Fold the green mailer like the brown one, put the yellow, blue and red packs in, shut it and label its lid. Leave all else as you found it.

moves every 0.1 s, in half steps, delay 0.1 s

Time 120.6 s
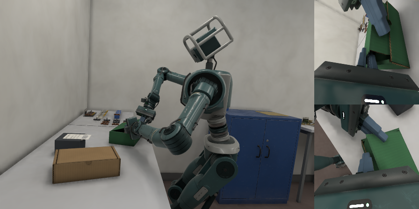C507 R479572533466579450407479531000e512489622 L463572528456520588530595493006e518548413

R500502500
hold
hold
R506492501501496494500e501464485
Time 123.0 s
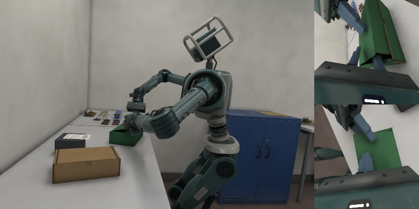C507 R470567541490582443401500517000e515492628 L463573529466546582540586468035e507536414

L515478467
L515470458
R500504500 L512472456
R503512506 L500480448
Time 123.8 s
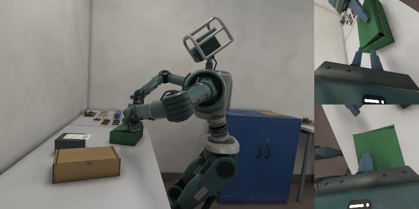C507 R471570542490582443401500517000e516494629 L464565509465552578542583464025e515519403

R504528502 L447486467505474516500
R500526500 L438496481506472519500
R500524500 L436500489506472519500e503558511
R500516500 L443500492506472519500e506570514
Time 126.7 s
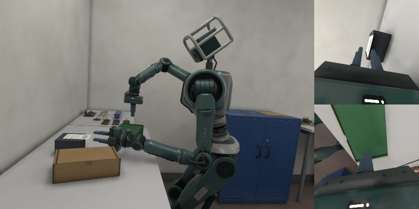C507 R467561564500600500401500517000e514473613 L429576486402500519500600500025e557584466

L460508508
L465502506e466500518
L479500505e482498517
Le494498508
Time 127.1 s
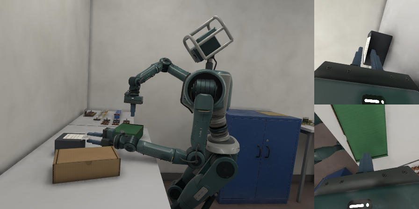C507 R467561564500600500401500517000e514473613 L421577488402500519500600500025e549585469

L500500500
L501500498500500500476
hold
L500500500
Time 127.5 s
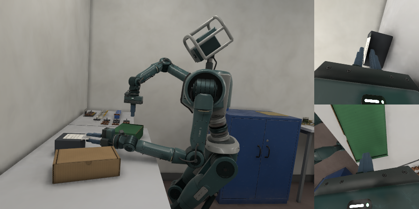C507 R467561564500600500401500517000e514473613 L421577488402500519500600500014e549584470

hold
hold
hold
L500482500502502501500
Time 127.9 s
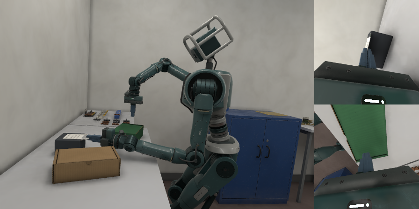C507 R467561564500600500401500517000e514473613 L421577488402500519500600499000e549584470

L503460504500510500500e495500497
L512446515498532499500e483498439
L526442532496556498500e469486370
L543458552496570495500e458464335
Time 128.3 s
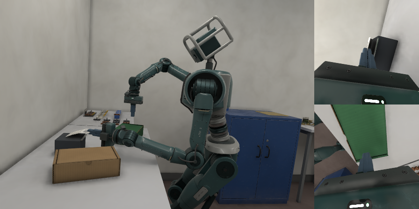C507 R467561565500600500401500517000e514473613 L423569490406501534500600499000e547584466

L553476567494572494500e455450350
L559490572494572494500e451452395
L559494572495572497500
L559496572495572497500
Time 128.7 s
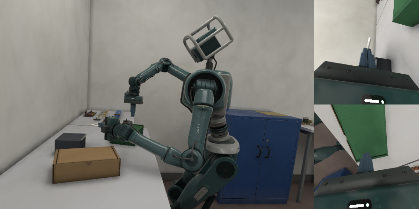C507 R467561564500600500401500517000e514473613 L434564504436506576503600494000e538576437

L561496573495570497500
L559498572495570497500
L559500572495570497500
L559500572496570495500
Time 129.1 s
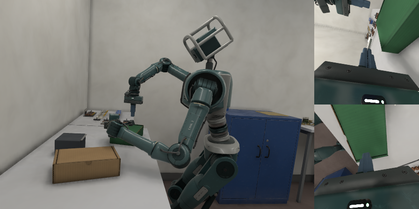C507 R467561564500600500401500517000e514473613 L446563520482510598501600490000e526572436

L560504570494570494500
L558510569493570496500
L551514561495564497500
L533510540496540498500
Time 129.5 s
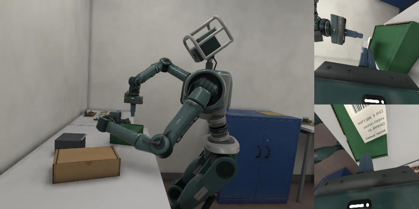C507 R467561564500600500401500517000e514473613 L458564535533513594499599487000e508567447

L514506516498516499500
hold
L500500500
L500500500500500500500
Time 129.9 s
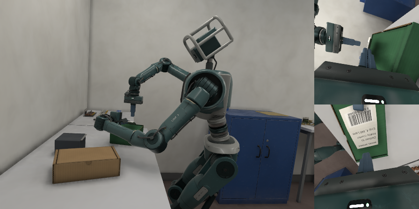C507 R467561564500600500401500517000e514473613 L461565538545513589498599487000e502564454

hold
R498504499 L500502500
R491524491500498500500 L499514502
R483546482500496500500 L496528503
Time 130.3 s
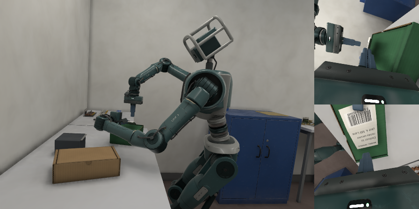C507 R466562564500600500401500517000e513474613 L461566538545513589498599487000e502564454

R484558478 L495536502500498500500e507510517
R488558480 L495534502e517522536
R495544488 L499522502e516520533
R499532497e491524500
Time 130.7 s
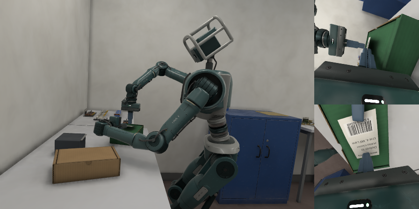C507 R464574560501600500401501515000e508480608 L461573538544513589498599487000e504567458

R500526500e493526505
R500524500e494526506
R500518500e496516503
Re497510501 L498500499498500499510
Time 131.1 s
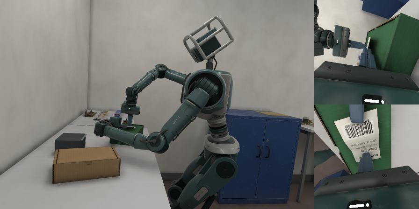C507 R464577560500600500401500515000e507485608 L461573539544513589497599487000e505568460

hold
hold
hold
L498500499
L494500490
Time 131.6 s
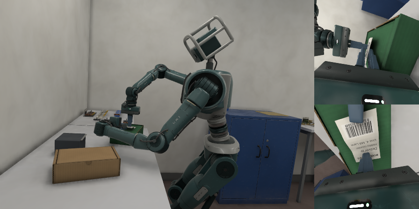C507 R464577560500600500401500515000e507485609 L461573538544514589498599486010e505568460

L488498480e500500504
L484496474e500502509
R502514501 L484496474500500500520e498500508
R502496501 L478484461e490492493
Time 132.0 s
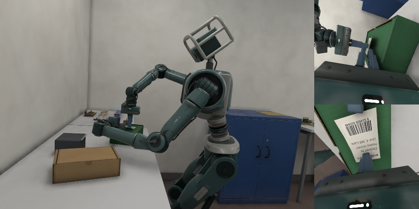C507 R463577560500600500401500515000e507485609 L459572535544514589498599486010e505568461

R500478496 L470470446500500500537
R495476463 L464458431
R490492434 L462450426
R493522444 L461450420
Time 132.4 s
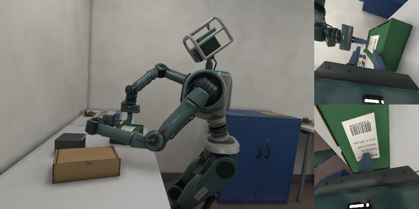C507 R463574557500600500401500515000e506484607 L453567524544514589498599486041e501564457

R498536478 L464454427
R500526500 L479470455
R501514503
R501496503
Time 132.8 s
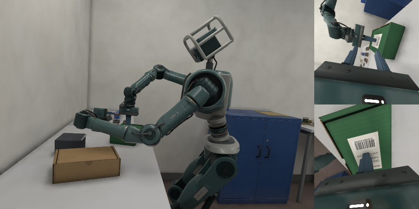C507 R462577550500600500401500515000e504487601 L447557510543514589498599486051e496557451

R499478497
R495478466
R491492436 L500498500
R493520449
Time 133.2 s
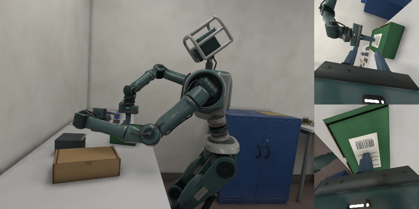C507 R462574547500600500401500515000e504486599 L446557510544514589498599486051e496557451

R496536482
R500528500
hold
hold
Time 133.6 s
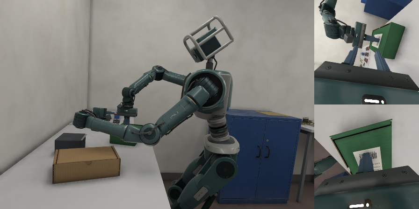C507 R461577540500600500401500515000e502489594 L447557510544514589498599486051e496557451

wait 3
L497502501
L496502500
hold
hold
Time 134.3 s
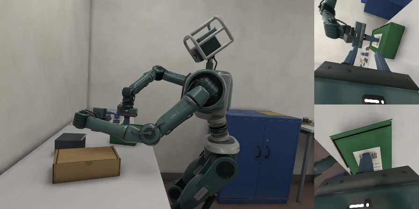C507 R461577540500600500401500515000e502489594 L446557510544514589498599486051e496557452

hold
R499488502500498500540
R501456507501498498540e510468507
R506420528500490500540
R514406555500482500540
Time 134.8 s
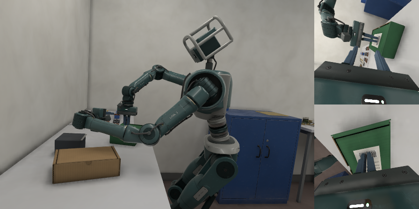C507 R461573541500600500401500514010e502486594 L446558510544514589498599486051e496557452

R523422585500476500500
R532448603500476500500
R539466611500476500500 L500502500
R541476615501476498500e564484593
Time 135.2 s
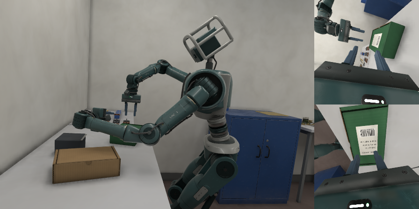C507 R465557557499600500400499499046e511476611 L446557510544514589498599486051e496557452

R541482615501476498500e569490588
R541484615501478498500e574498587
R540486616501478498500e579506582
R538488608500478500500e576512570
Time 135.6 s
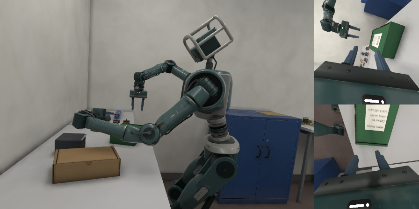C507 R474552581500600500402500481050e525474631 L446557509544514589498599486051e496557452

R525494568
R510498523503496499500
hold
hold
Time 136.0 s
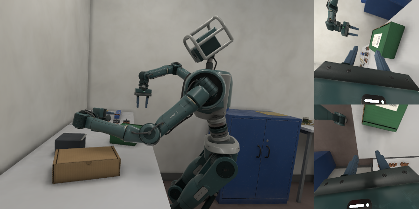C507 R479551596500600500404500471050e536476641 L446557510544514589498599486051e496557452

hold
hold
hold
hold
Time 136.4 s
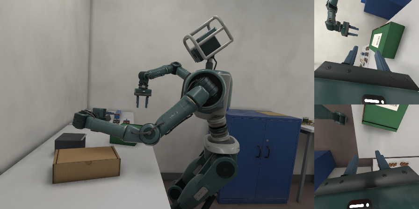C507 R479551596500600500404500471050e536476641 L446558510544514589498599486051e496557452

hold
hold
hold
hold
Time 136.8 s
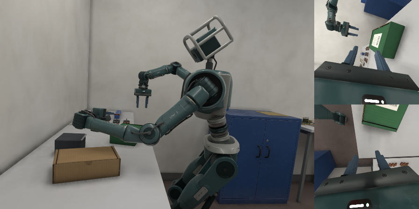C507 R479551596500600500404500472050e536476640 L446558510544514589498599486051e496557452

hold
hold
hold
hold
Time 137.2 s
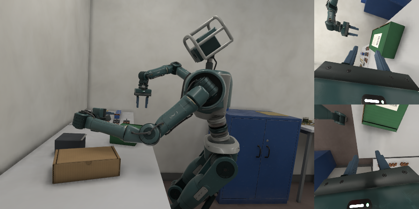C507 R479551596500600500404500472050e536476640 L446558510544514589498599486051e496557452

done
